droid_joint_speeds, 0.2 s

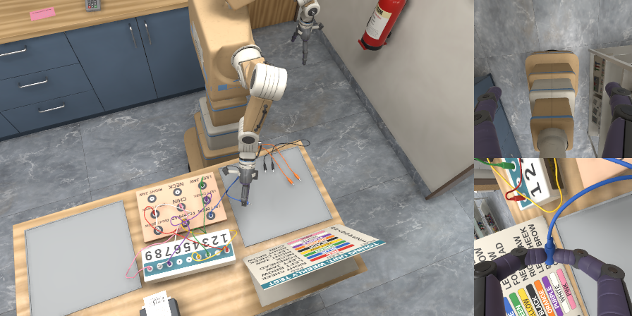R joints 7 139 -116 136 13 -38 5, -100 -670 151, -19 -63 -76, 35 68 -65, 5, tips 0 -14 129, 0 7 130. L joints 118 -14 -103 78 -76 29 -87, 347 -18 188, 0 0 -100, 0 -100 0, 126, tips 0 75 146, 0 -74 147. Torso joints 531. Base. Camera -286 -1076 1310, 16 45 -88, 96 -27 3

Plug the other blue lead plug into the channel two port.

[-0.71, -0.51, 0.48, -0.30, -0.91, -0.50, 0.04, 1.00, 0.000, 0.000, 0.000, 0.000, 0.000, 0.000, 0.00, -0.02, 0.00, -0.02, 0.00, 0.01, 0.00, 0.00, 0.000, 0.000, 0.000, 0.000, 0.000, 0.000, 0.000, 0.000, 0.000, 0.00]
